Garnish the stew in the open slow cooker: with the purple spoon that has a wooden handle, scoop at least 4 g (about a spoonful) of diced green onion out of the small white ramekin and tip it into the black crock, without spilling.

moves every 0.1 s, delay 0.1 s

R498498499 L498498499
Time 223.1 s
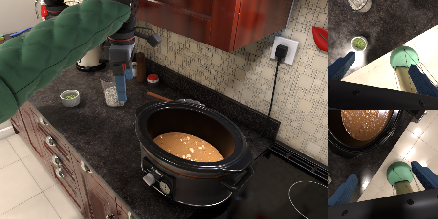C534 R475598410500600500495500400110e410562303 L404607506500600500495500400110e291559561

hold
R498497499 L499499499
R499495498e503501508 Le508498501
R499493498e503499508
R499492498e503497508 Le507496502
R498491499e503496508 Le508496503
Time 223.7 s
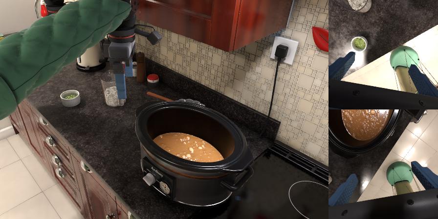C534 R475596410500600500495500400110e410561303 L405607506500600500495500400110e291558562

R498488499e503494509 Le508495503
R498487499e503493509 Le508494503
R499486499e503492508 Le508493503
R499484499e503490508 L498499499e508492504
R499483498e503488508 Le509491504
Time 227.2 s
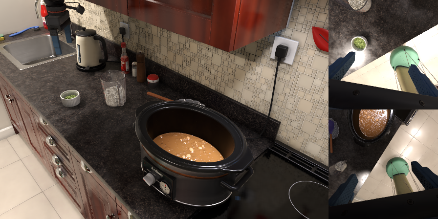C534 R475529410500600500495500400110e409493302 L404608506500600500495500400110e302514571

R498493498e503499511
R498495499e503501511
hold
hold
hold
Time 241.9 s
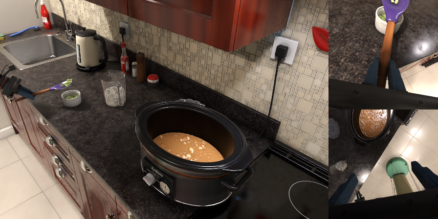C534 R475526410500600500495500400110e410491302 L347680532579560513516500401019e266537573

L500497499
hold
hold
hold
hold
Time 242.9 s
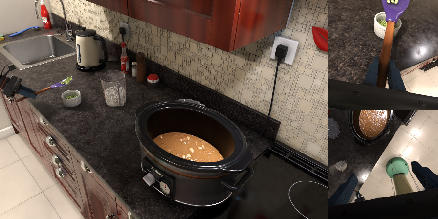C534 R475526410500600500495500400110e410491302 L349679532582556513516500401019e267537573

L507480493501502500500e502488499
L512477491500503500500e508484500
L517477489500504500500e510487500
L522480486500505500500
L527481484500506500500
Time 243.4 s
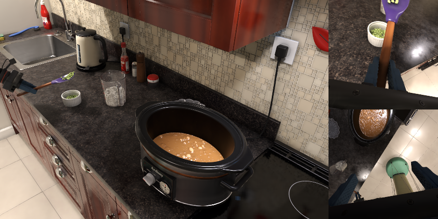C534 R475526410500600500495500400110e410491302 L354670529582557510512500401019e268530572

L529481482500506500500
L531482481500507500500
L533483480500507500500
L534484480500507500500
L533485480500507500500
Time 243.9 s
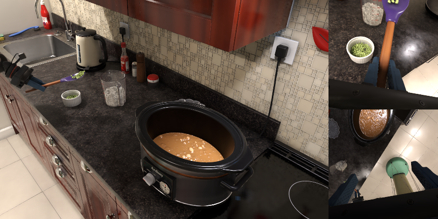C534 R475526410500600500495500400110e410491302 L370661519582558501500500400019e270529573

L533485480500507501500
L535484479500508501500
L535485479500508500500
L535486480500507500500
L535486480500507500500
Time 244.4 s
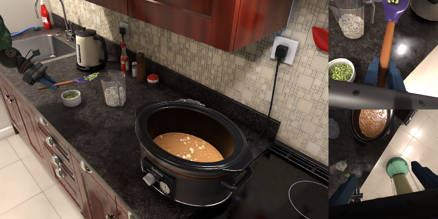C534 R475526410500600500495500400110e410491302 L389654509580559490487500401019e278532574

L536485480500507500500
L537485479500507500500
L536486479500507501500
L537486479500508501500
L537486479501508500500
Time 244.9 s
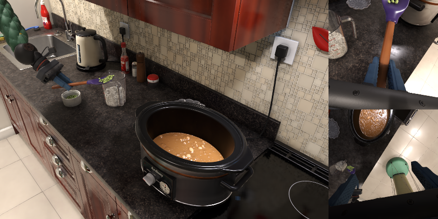C534 R475526410500600500495500400110e410491302 L408648498577561480474500403019e290538576

L536485479501507500500
L537485478500507500500
L537486479500507500500
L538486478500507500500
L538487478500507501500
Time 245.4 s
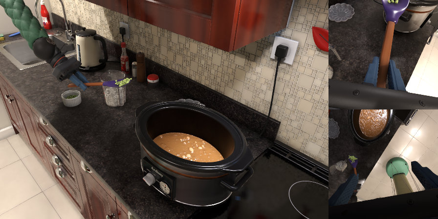C534 R475526410500600500495500400110e409491302 L428641487572562470461500408019e304547576

L539487477501507501500
L538487477501507501500
L538487476501507501500
L538488476501506502500e543527490
L537490475502505502500e546526487
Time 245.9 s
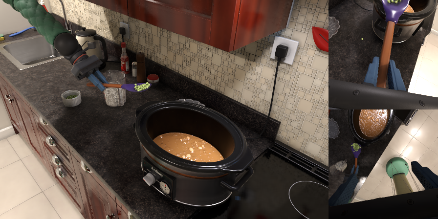C534 R475526410500600500495500400110e409490302 L449636475566564461450500414019e319562574

L538490474502505503500
L536492473503504504500
L535493473503503504500
L532495473504502505500
L528495477507501507500
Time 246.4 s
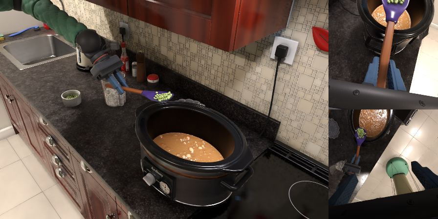C534 R475526410500600500495500400110e409490302 L468632462558570459443500418019e341574566

L523495481511500508500
L517496487515500507500
L513496490518501506500
L512495492519501505500
L510494493519502503500e539498476
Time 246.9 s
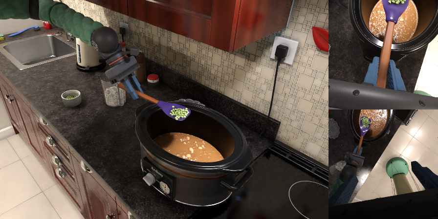C534 R475526410500600500495500400110e409490302 L480631453549583473441508420019e363579554

L510494494519503501500
L509494496519503500500
L507495495519504499500
L507494495519505499500
L507494495519506499500
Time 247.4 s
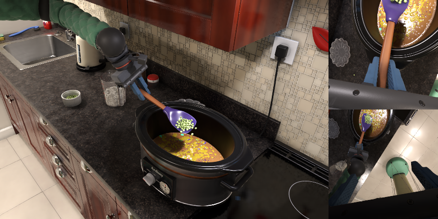C534 R475526410500600500495500400110e409490302 L486629450546589503436535431019e378577544

L507493495518507499500
L507493495518507498500
L507493495518507498500e523495480
L506493495516507499500e521495481
L506493496514507499500e517494485
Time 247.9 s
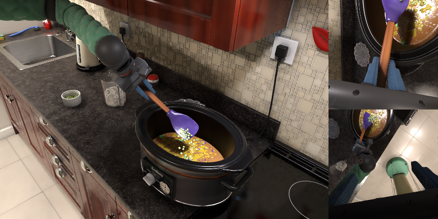C534 R475526410500600500495500400110e409490302 L490627448550583526431556455019e389574536

L504495496511506499500
L502496498508504499500
hold
hold
L498498498
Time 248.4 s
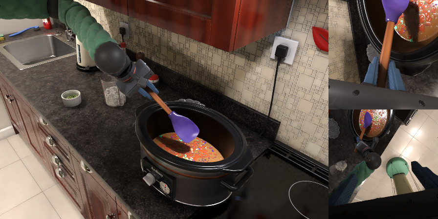C534 R475526410500600500495500400110e409490302 L493625447554576536428564472019e393571532

hold
hold
hold
hold
hold
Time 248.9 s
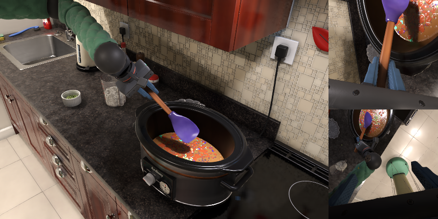C534 R475526410500600500495500400110e409490302 L493625447554576536428564471019e393571532

hold
hold
hold
hold
hold
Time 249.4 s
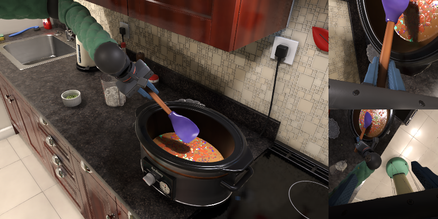C534 R475526410500600500495500400110e409490302 L493625447554576536428564471019e393571532

hold
L496496501494497499500
L493494504489495499500
L492493507485493498500
L492493509483493497500
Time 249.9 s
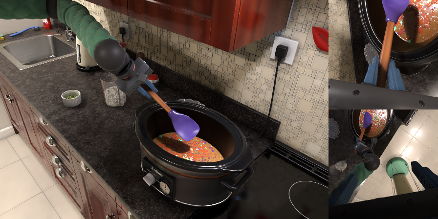C534 R475526410500600500495500400110e409490302 L492625448553579532430561464019e390572534

L494494512482493497500
L496495516482493496500
L499496519483493495500
L501499524483493494500
L504502529484494493500e472504519
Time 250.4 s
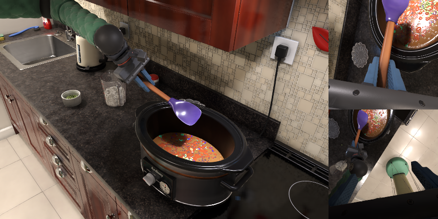C534 R475526410500600500495500400110e409490302 L490623456554583513440549437019e378574545

L507505535484494492500e472502518
L510509542485494492500
L513512546486494492500
L514517546488495494500
L514521547489496496500
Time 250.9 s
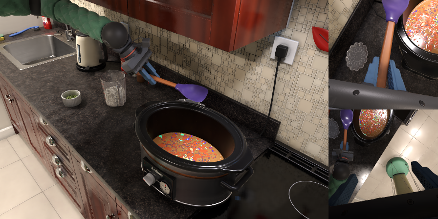C534 R475526410500600500495500400110e409490302 L495627475563577497453535419019e362575556

L512525545491497498500
L510527544492497500500e496505501
L507530543493498503500e500504499
L504530542494498504500
L502532542495499505500
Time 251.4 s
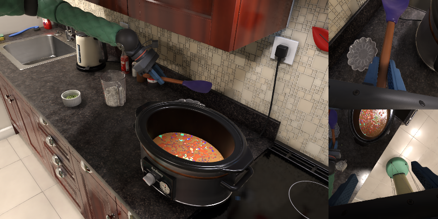C534 R475526410500600500495500400110e409490302 L503642499564575487458521412019e354576560

L500534541495499506500
L499536539495499508500
L498537537495499508500
L497537532496499507500
L497536527497499506500
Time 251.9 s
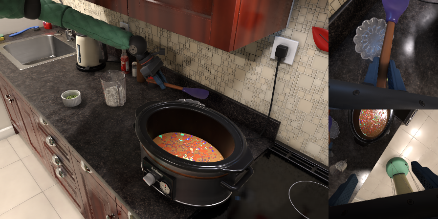C534 R475526410500600500495500400110e409490302 L504661521555581481458507410019e354580559

L497532519498500504500e518518486
L496529515499500503500
L496523509500500502500
L496521505
L497517504500499501500
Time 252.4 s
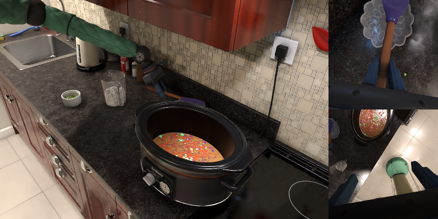C534 R475526410500600500495500400110e409490302 L503677531548585478458501409019e357586556

L498514502
L498510501
L498507499
L498502500
hold
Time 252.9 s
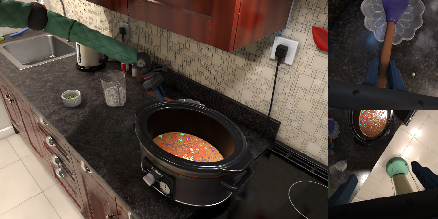C534 R475526410500600500495500400110e409490302 L503687533547585478458500409019e358590554

hold
hold
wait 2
L499498499500500500540
L499498498500500500540
L499498498500500500534
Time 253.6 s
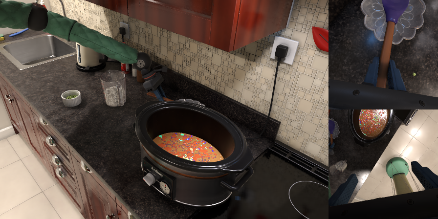C534 R475526410500600500495500400110e409490302 L503687533547585478458500409026e358590554

hold
hold
L498497499
L499491499
L501481499
